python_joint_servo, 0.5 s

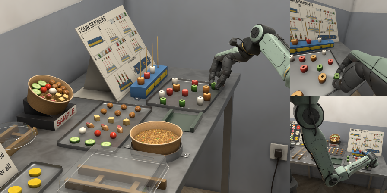R joints 22 11 97 24 -72 3, 645 -92 26, 12 41 -91, 96 -28 0, 10, tips 19 34 149, 21 75 151, 8 52 90, -13 49 80. Torso joints 636. Base. Camera -542 1154 672, 73 -56 -38, -62 -79 -2
arm.servo_j([0.383, 0.185, 1.699, 0.425, -1.253, 0.052])
arm.gripper.move(0.010)
arm.move_thumb(0.019, 0.034, 0.149)
arm.move_index(0.021, 0.075, 0.151)
arm.move_middle(0.008, 0.052, 0.090)
arm.move_ring(-0.013, 0.049, 0.080)
torso.move(0.636)
base.move(0.000, 0.000, 0.000)

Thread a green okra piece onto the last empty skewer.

arm.servo_j([0.380, 0.200, 1.736, 0.417, -1.299, 0.078])
arm.gripper.move(0.000)
arm.move_thumb(0.021, 0.050, 0.145)
arm.move_index(0.024, 0.059, 0.146)
arm.move_middle(0.008, 0.052, 0.086)
arm.move_ring(-0.013, 0.049, 0.076)
